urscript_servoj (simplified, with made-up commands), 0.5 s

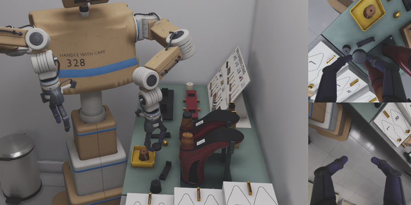R joints 123 27 -106 108 -72 23 158, 386 -169 341, 7 13 -99, 96 26 10, 57, tips 0 -37 146, 0 36 147. L joints 99 8 -114 83 -77 12 104, 402 173 177, -6 13 -99, -51 85 14, 32, tips 0 24 145, 0 -24 146. Torso joints 544. Base. Camera 1560 -250 1106, -81 29 -51, 33 94 1
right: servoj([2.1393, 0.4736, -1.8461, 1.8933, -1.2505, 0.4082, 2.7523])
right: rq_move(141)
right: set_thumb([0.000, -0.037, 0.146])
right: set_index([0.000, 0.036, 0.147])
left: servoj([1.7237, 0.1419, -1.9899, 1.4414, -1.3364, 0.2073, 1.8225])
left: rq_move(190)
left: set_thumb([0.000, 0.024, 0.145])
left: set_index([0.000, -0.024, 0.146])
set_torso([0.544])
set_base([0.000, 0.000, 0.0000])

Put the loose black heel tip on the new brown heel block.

right: servoj([2.1407, 0.4729, -1.8455, 1.8924, -1.2515, 0.4097, 2.7522])
left: servoj([2.0954, 0.1160, -2.3157, 1.3802, -1.3088, 0.6375, 2.3130])
left: rq_move(220)
left: set_thumb([0.000, 0.012, 0.141])
left: set_index([0.000, -0.006, 0.140])
set_base([0.000, 0.000, -0.0002])
